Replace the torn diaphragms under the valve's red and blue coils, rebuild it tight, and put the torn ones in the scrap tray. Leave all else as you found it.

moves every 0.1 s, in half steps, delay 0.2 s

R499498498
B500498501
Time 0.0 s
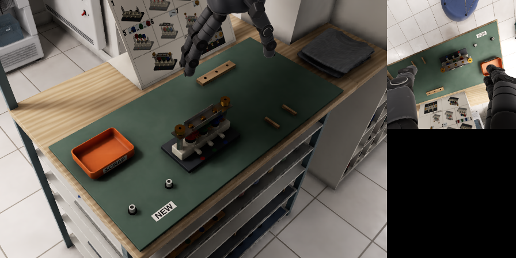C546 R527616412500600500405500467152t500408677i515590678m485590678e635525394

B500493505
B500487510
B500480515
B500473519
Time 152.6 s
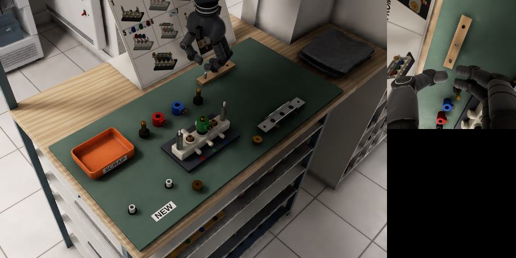C546 R519671480503600505588500452012t500482659i515517660m485516660e620550472

R483462395497502500500
R484478389496502498500e470490479
R482488385496502498500e465494478
R481492383496502498500e464500479
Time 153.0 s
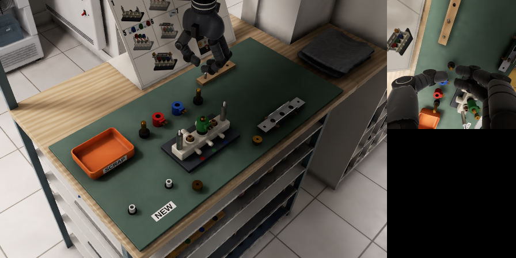C546 R516661460503600504587499451012t500482659i515517660m485516660e619543468

R484498386496502498500e462508483
R484500386496504501500e461508482
R482502388496504501500
R484504392
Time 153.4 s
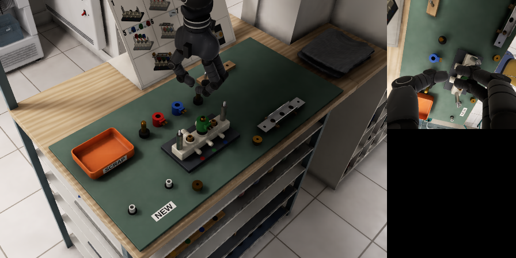C546 R512660436503600501586498449012t500482659i515517660m485516660e612541464

R485506402496500498500
R490512428497502500500
R494514456
R499508482497500500500
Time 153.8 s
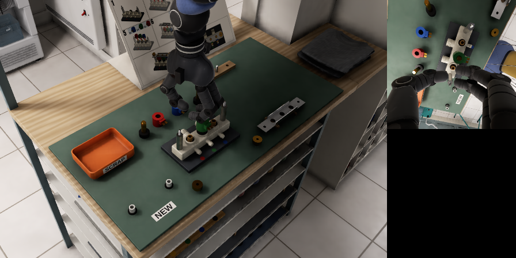C546 R509662415503600499586497448012t500482659i515517660m485516660e603542459

hold
hold
R500510497
R500524497
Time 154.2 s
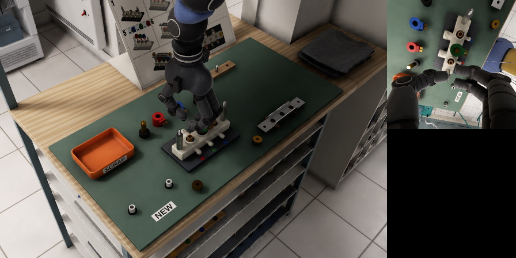C546 R509663412503600498585496448012t500482659i515517660m485516660e600544458

R500546497e490526507
R500560497
R501562499
R501552499
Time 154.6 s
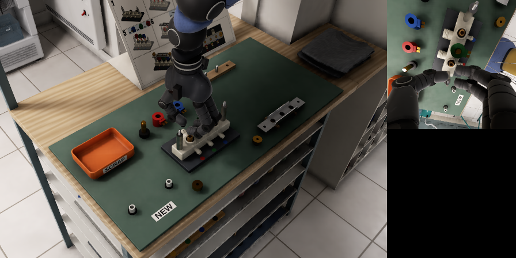C546 R508671412503600498585496448012t500482659i515517660m485516660e599547458

R500536497
R500522497
R500508497
hold
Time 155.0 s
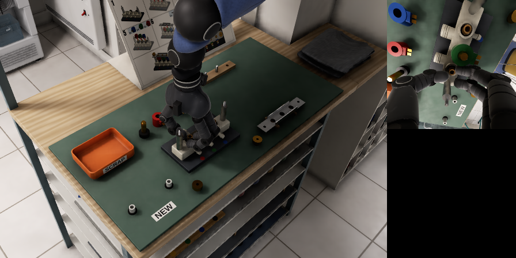C546 R508681412504600498585496448011t500482659i515517660m485516660e596554460

hold
R502500496t500499501
R502498496i500496500m500496500
R502496496i500495500m500495500
Ri500495500
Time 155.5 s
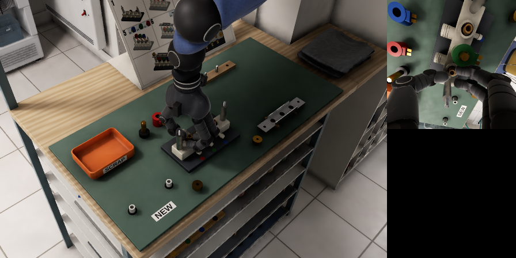C546 R508681412503600498585496448011t500483658i515516660m485516660e596555460

Ri500495500m500495500
Ri500500499m500495500
Rt500501500i500499499m500501500
Rt500503498i500498498m500500499
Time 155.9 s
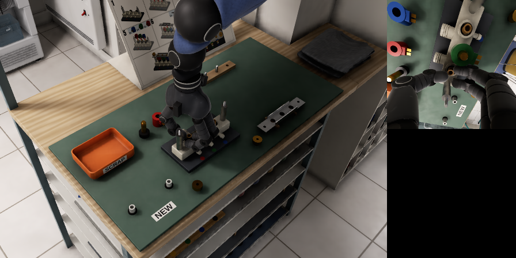C546 R509681412503600498585496448007t500482659i515513661m485511660e596555460

Rt500504498i500496498m500500499
R501490499t500505498i500495498m500498499
R500480497m500498499
R500466497t500503499i500494498
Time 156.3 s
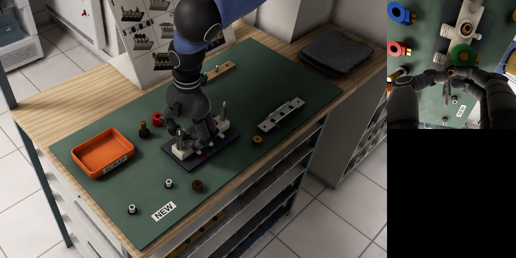C546 R508681412503600498585496448005t500483658i515513660m485510659e596555460

R500456497
R500444497i500493497m500499500e512466492
R500436497
R500432497
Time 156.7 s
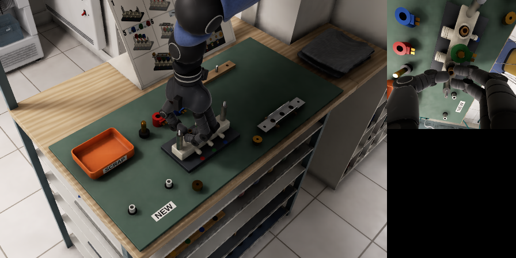C546 R509675412503600498585496448003t500484658i515513661m485508658e598551460

R496436498500498500500
R477452496500486500500
R453470494500472500500
R425484491501454499500
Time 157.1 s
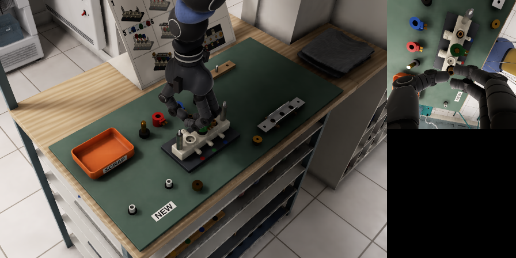C546 R508662412503600498586497448003t500484658i515512661m485507659e601543458

R407490491500442500500t500504498m500499499e427484428
R398494491500436500500i500493496e425488420
R397494493501434501500i500492496
R400500493501434501500m500499500
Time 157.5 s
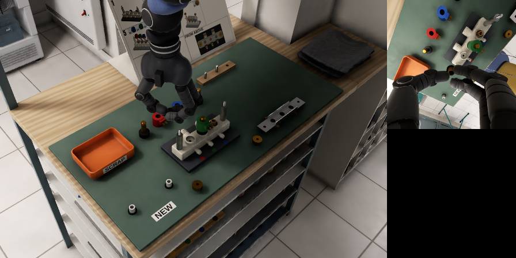C546 R494658411504600499597496476003t500484658i515513661m485507658e591539447

R400506493500436503500
R400520493501436504500
R403536493501438504500
R420558493501448501500e428568441
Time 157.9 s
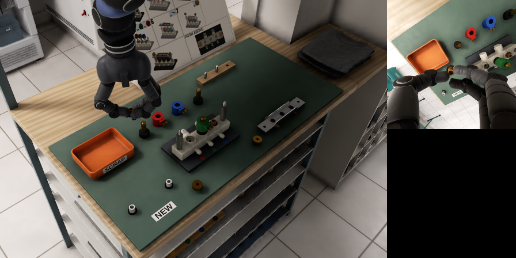C546 R473658410505600500597495524003t500484658i515512661m485506658e575539428

R438574495501460501500e440588468
R465572497501476504500e462582497
R487558498e478562509
R500530500503498503500
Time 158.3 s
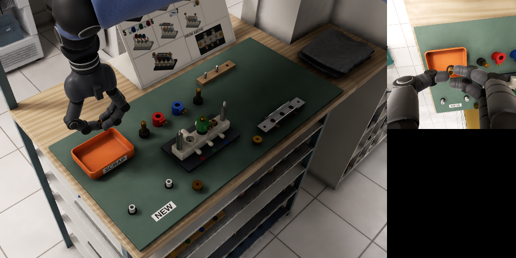C546 R455669409504600501581496559002t500484658i515512661m485506658e560551415

R503508500501500501500
hold
hold
hold
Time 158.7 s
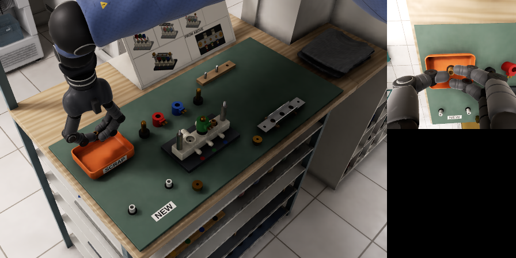C546 R453677409503600502578496562002t500484658i515512661m485506658e558558416

hold
hold
R503498497
hold
R501498499
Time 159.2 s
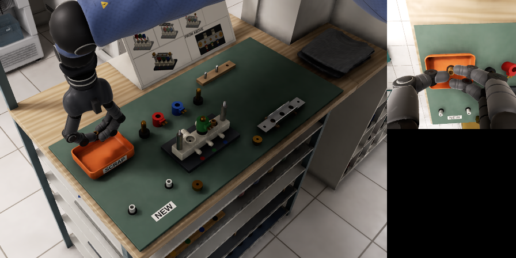C546 R453677409503600502578496562002t500484658i515512661m485506658e558558416

hold
hold
R500510494
R500524492
R500542494
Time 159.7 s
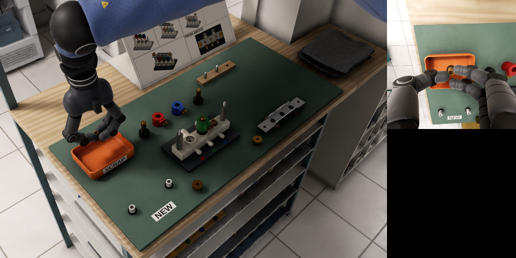C546 R453677409503600502578496562002t500484658i515512661m485506658e558558417

R500550497
R501544499
R501526499
R501508499
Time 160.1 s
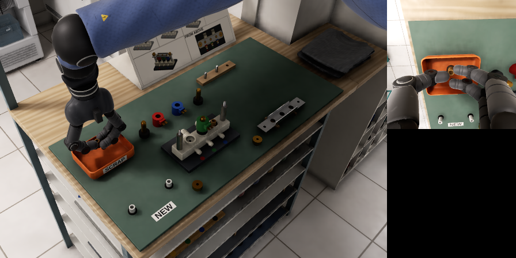C546 R453686408503600502578496562002t500484658i515512661m485506658e556563417

hold
hold
hold
hold
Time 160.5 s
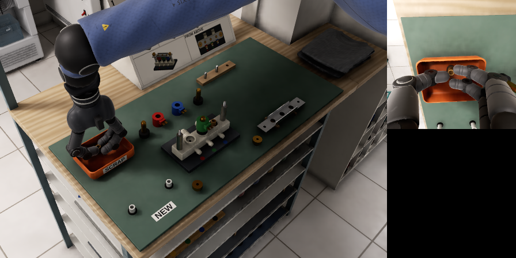C546 R453689408503600502578496562002t500484658i515512661m485506658e556565417

Rt500502499i500496497
R500496497t500500499i500499500
Rt500498500i500502500m500502500
Rt500497500i500503500m500503500
Rt500496500i500504500m500505500
Ri500504500
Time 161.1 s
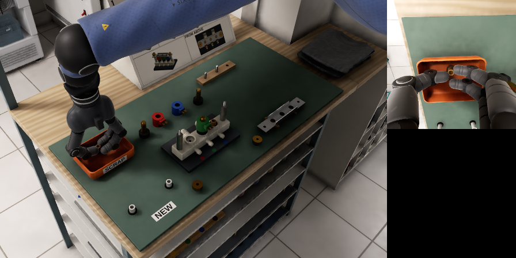C546 R453689408503600502578497562003t500484658i515513661m485506658e556565417

Rt500501500m500506501
R501482499i500501499m500506501
R501454499m500505502
R512442492500508500500i500499499
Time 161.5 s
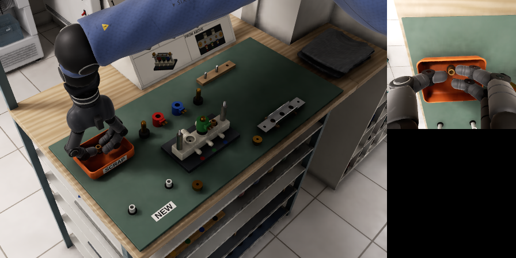C546 R453689408503600502578496562012t500480658i515517661m485511658e556565417

R530454483500522500500
R552476470500538500500
R571488461500556500500
R582492453499566499500
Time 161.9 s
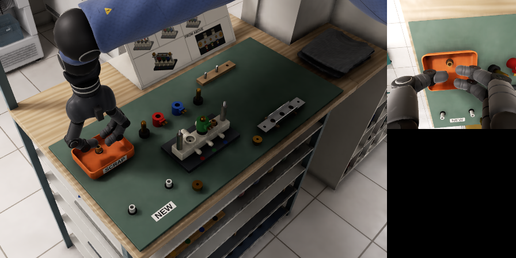C546 R455680407502600502582497556012t500482658i515517660m485516660e559559420

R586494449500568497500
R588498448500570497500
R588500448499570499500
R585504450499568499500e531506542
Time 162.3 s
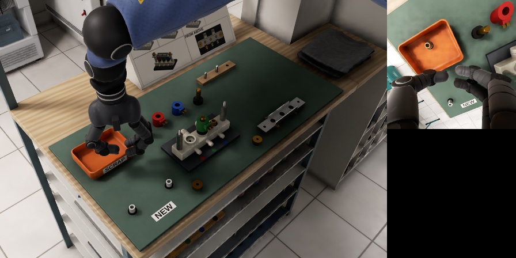C546 R471678398503600501599497516012t500482658i515517660m485516660e568559433

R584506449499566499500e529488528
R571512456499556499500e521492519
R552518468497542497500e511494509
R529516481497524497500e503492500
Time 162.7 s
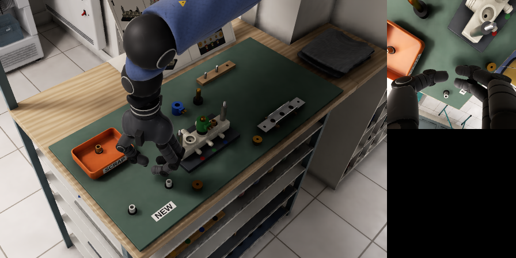C546 R489679388502600500594498466012t500482658i515517660m485516660e576559443

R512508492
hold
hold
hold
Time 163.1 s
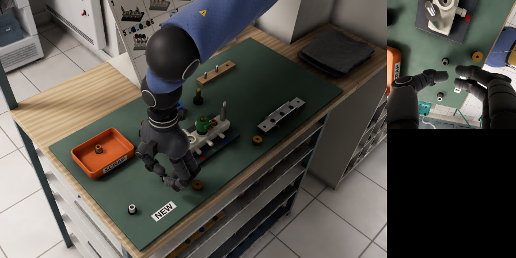C546 R497682384502600498585497448012t500482658i515517660m485516660e578557444

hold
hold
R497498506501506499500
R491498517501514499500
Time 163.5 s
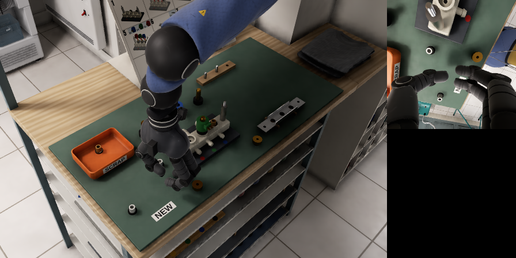C546 R497682384503600498585497448012t500482658i515517660m485516660e578557445

R488498525500518500500
R486498529500520500500
R485498531500522500500
R485498531501522501500
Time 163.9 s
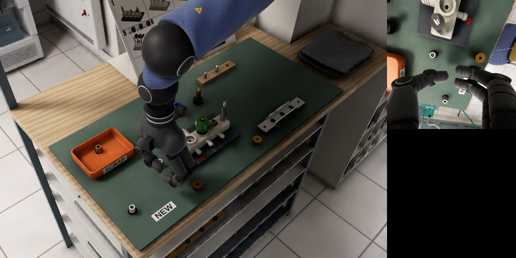C546 R495682387503600498581496441012t500482658i515517660m485516660e579558446

R486498526501518501500
R489496521501514501500
R494496511
hold
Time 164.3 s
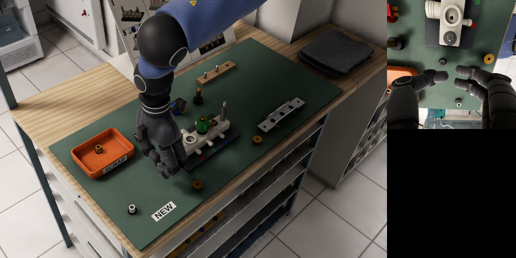C546 R492682394502600497571496430012t500482658i515517660m485516660e580560448

R500498497
hold
hold
hold
hold
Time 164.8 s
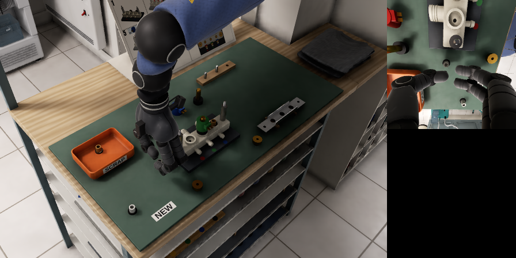C546 R491682396502600498569497428012t500482658i515517660m485516660e580560448

R499498496
hold
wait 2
R500496500500506500500
R498496504500512500500
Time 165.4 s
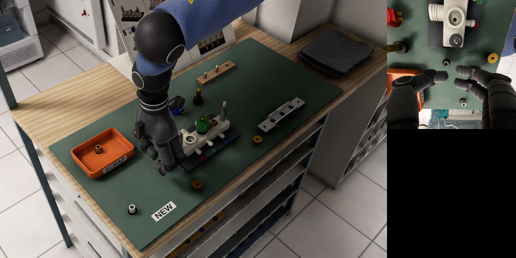C546 R491682395502600498569497428012t500482658i515517660m485516660e580560448

R498498507500518500500
R497498508500522500500
R494498508500522500500
R494498508500522500500
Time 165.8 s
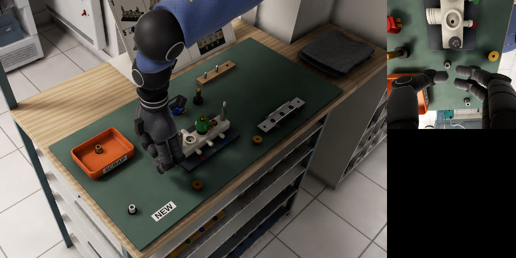C546 R491682397502600497562497421012t500482658i515517660m485516660e580561449

R497498506501518499500e497508500
R498498504501514499500
hold
hold
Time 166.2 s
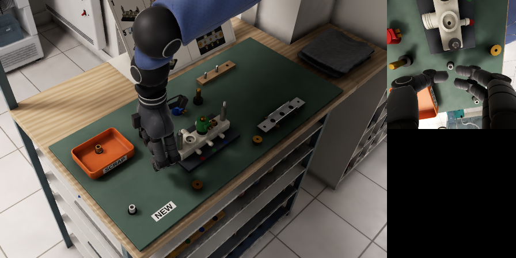C546 R490682399502600497550497413012t500482658i515517660m485516660e581563450

hold
R500510497
R500522497
R499530499
R499528499
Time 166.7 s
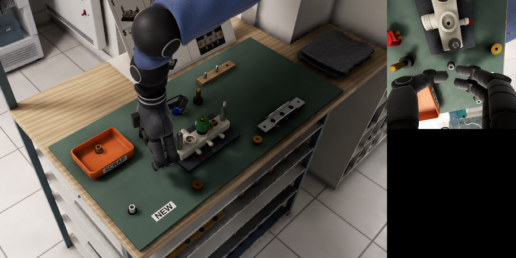C546 R490682399502600497548497412012t500482658i515517660m485516660e580564450

R500524497
R502516496
R500506497e500502500
R500500497
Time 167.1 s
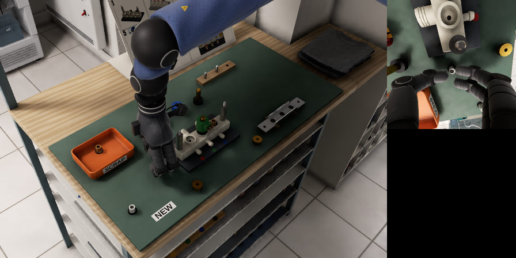C546 R489689399502600497548496412012t500482658i515517660m485516660e579568450

hold
Rt500504500i500496500m500496500
Rt500505500i500495500m500495500
Ri500495500m500495500
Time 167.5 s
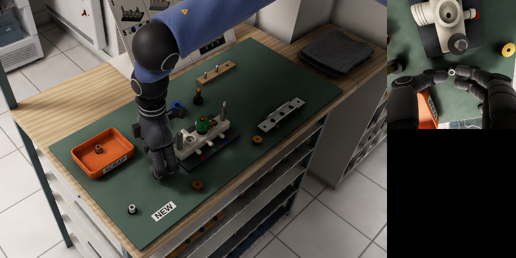C546 R489690399502600497548497412012t500482658i515517660m485516660e579568450

Rt500499500i500500499m500495500
Ri500500499m500495500
Rt500501499i500498499m500500499
Rt500503499i500496499m500500499
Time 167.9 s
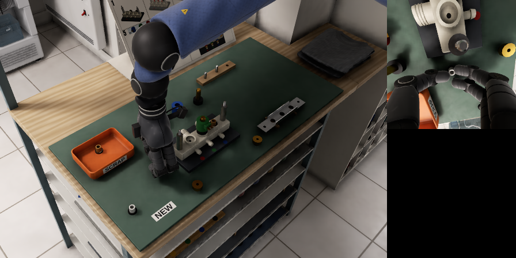C546 R489690399502600497548497412005t500485659i515514661m485511660e579568450

Rt500505498i500495499m500499499
Ri500495498m500498499
R500494497t500505498
R500476497i500494497
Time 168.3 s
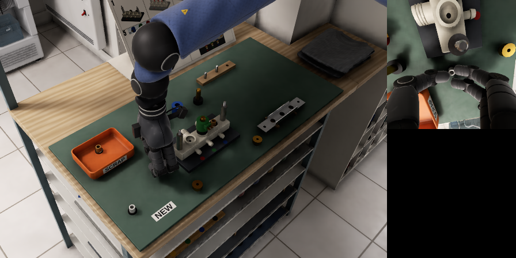C546 R489690399502600497548497412004t500485658i515514661m485509659e579568450

R500454497m500499499
R501426499t500505497e513456496
R504408499500498500500e519418482
R510396502500492500500e525406480
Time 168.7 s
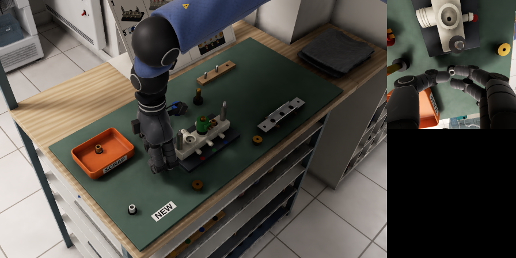C546 R489688400502600497548497412003t500486659i515514661m485508658e580565450

R515396505500488500500e529422487
R522410512500482500500e534442498
R531430518499476499500
R538454522499470499500
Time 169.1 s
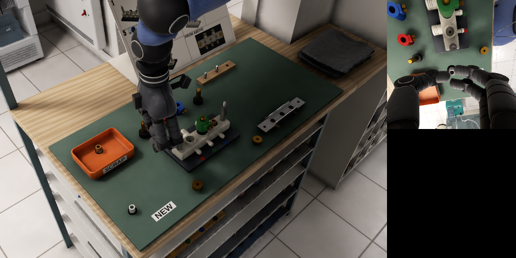C546 R491666400501600497552497415002t500486659i515514661m485507658e586548447

R540474525500468497500
R543492525501466499500
R542500524500466500500
R540510522500468500500
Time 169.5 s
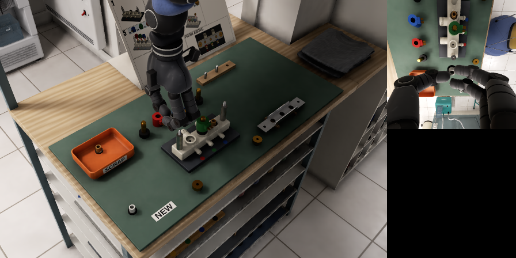C546 R499656406502600497568497427002t500486659i515514661m485507658e595539450

R536518521500474497500e521498516
R524528513500482497500e508506512
R511528503
R504520499
